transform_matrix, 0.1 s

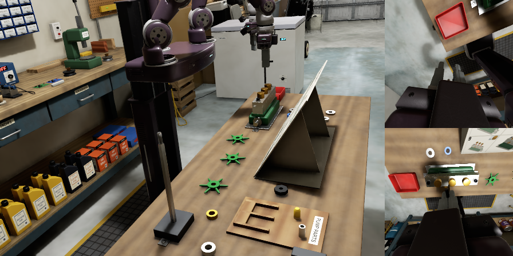R 400 58 1033, -1 -1 -100, 15 -99 1, 5. L 276 342 1040, 0 0 -100, -56 -83 0, 26. Base. Camera 777 -1276 1385, -45 80 -40, 89 45 -11
right matrix: 0.989 0.149 -0.005 0.400 0.149 -0.989 -0.015 0.058 -0.007 0.014 -1.000 1.033; gripper: 0.005
left matrix: 0.831 -0.557 0.000 0.276 -0.557 -0.831 -0.001 0.342 0.000 0.001 -1.000 1.040; gripper: 0.026
base: 0.000 0.000 0.000

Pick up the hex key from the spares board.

right matrix: 0.990 -0.144 -0.003 0.400 -0.144 -0.990 0.003 0.109 -0.004 -0.003 -1.000 1.032; gripper: 0.000
left matrix: 0.831 -0.557 0.000 0.276 -0.557 -0.831 -0.001 0.341 0.001 0.001 -1.000 1.040
